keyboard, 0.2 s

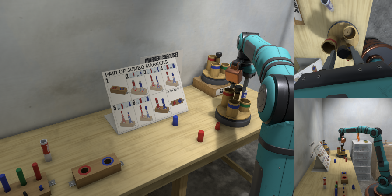R 448 505 1010, 0 100 0, 69 0 -72, 45. Camera 1483, 0 49 87, 100 0 0

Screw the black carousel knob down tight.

> x45
